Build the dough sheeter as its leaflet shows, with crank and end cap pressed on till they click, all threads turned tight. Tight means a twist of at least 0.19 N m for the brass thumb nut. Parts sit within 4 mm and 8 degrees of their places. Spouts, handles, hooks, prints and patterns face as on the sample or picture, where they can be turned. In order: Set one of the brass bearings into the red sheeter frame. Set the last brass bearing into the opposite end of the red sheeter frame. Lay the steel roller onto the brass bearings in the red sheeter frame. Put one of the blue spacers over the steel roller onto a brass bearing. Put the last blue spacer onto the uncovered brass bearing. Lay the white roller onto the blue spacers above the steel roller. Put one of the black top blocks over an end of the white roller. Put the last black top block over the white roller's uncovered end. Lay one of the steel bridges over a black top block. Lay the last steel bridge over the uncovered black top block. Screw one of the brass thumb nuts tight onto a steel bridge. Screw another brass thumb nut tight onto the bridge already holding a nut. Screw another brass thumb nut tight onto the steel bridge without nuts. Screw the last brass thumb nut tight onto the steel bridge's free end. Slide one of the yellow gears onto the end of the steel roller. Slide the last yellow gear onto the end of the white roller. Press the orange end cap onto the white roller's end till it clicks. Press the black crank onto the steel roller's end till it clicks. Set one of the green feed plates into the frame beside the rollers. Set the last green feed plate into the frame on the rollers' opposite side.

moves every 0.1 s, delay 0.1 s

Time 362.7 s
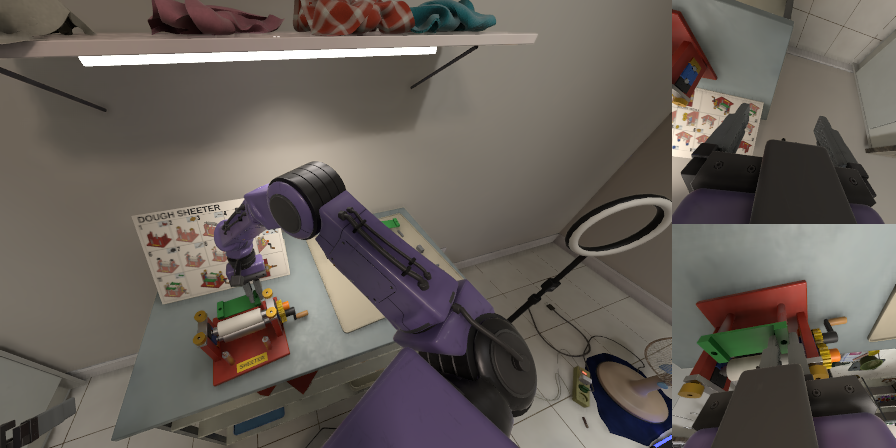C542 R441654338510596475592500539015e490548316 L367631266478582553408500461094e406521191 E458542

R499504500
R500506500
R500507500
R500508500
R500509500
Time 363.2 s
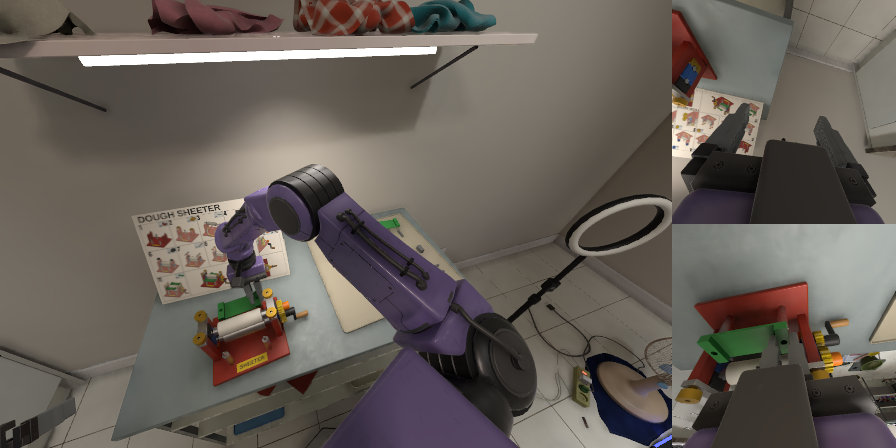C542 R441657338510596475592500539015e489550316 L367631266478582553408500461094e406521191 E458542

R500508500
R500506500
hold
hold
hold
R501501500500500500510
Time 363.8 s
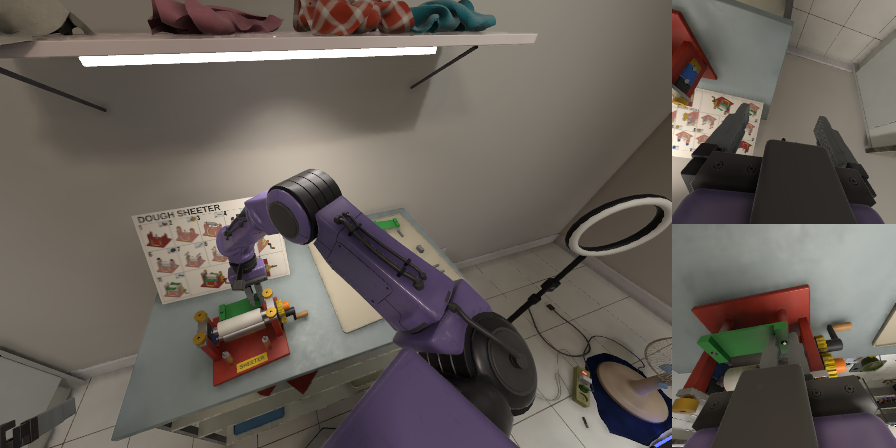C542 R440659338510596476592500539015e488551317 L367631266478582553408500461094e406521191 E458542

R501501500500500500509
hold
R500500500
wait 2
R500494500
R500487500
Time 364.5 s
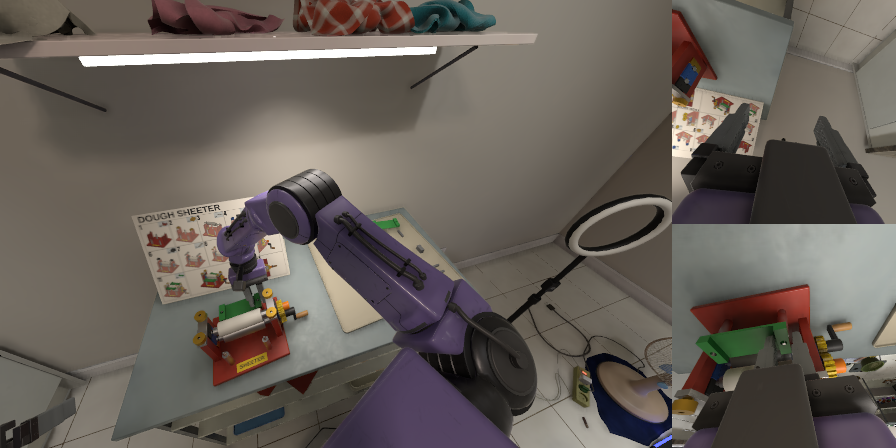C542 R441659338510596475592500539024e489551316 L367631266478582553408500461094e406521191 E458542

R500473500
R500461500
R501451501500499500500
R503449503500497499500
R511458509499492498500
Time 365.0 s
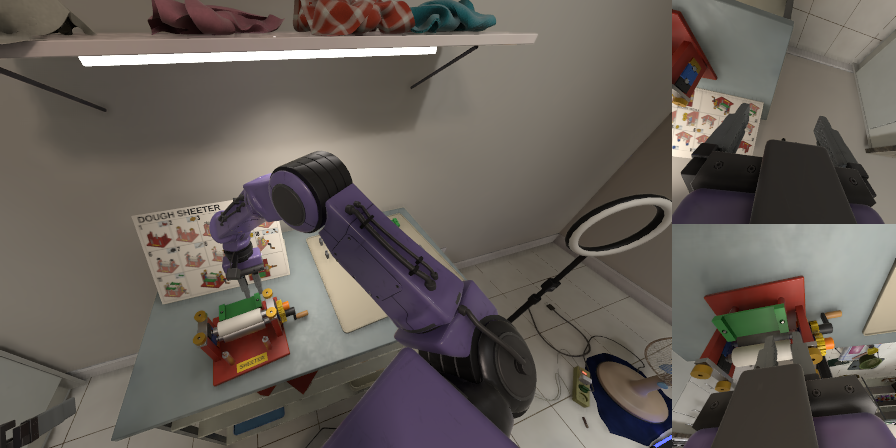C542 R441643338510597476592500540024e493541314 L367631266478582553408500461094e406521191 E458542

R520471516498486497500
R531487528498478496500
R541497537497471494500
R551504546497463493500
R557506551496459492500
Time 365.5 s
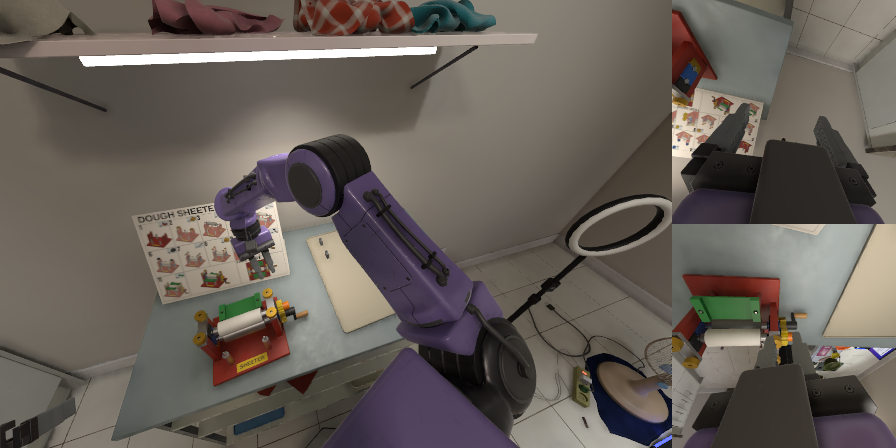C542 R455636350524595479573497568024e498540319 L367631266478582553408500461094e406521191 E458542

R560507555497456492500
R560507556498455491500
R560507557498455491500
R559507557499455491500
R559507558500455492500e526498516
